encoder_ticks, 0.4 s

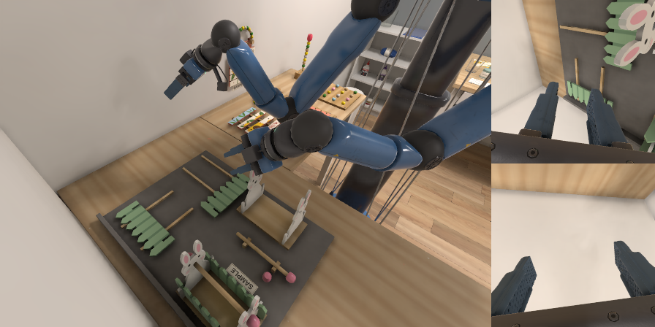R joints 44 23 121 -17 -102 19, 417 -633 1084, 26 -64 -72, 95 31 7, 93. L joints -42 42 72 28 -77 29, 531 -331 1026, 11 -70 -70, 32 70 -65, 36. Torso joints 667. Base. Camera 870 -87 1438, -60 -37 -70, -57 82 5
2546,2307,3430,1854,883,2269,93,1571,2531,2862,2363,1168,2378,36,667,0,0,2048

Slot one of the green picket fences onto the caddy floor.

2549,2306,3432,1857,882,2268,93,1568,2529,2866,2361,1167,2380,36,667,14,25,2170
